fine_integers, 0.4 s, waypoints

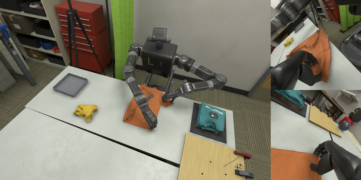R 676 152 34, 0 -1 -100, 38 93 -1, 31, tips 15 24 125, 21 70 125, 4 70 125, -12 70 122, -28 72 109. L 414 213 35, 0 0 -100, -9 100 0, 35, tips 15 -22 124, 21 -72 125, 4 -72 125, -13 -72 121, -28 -74 109. Base. Camera 1280 261 1026, -63 -25 -73, -39 92 2
67585,15166,3430,6067,30811,-96,3128,1503,2380,12456,2127,7009,12521,403,7008,12529,-1221,7023,12170,-2761,7214,10941,41370,21318,3464,1355,-31382,57,3481,1500,-2184,12423,2099,-7151,12494,394,-7180,12500,-1261,-7225,12131,-2781,-7371,10901,0,0,0

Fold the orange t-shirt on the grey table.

67590,15116,1689,6073,30802,-74,3084,1524,2402,12469,2131,7026,12524,406,6929,12560,-1224,7017,12173,-2755,7200,10940,41285,21278,1644,1357,-31385,66,3543,1509,-2175,12396,2063,-7239,12474,398,-7238,12493,-1258,-7229,12127,-2795,-7318,10912,0,0,0
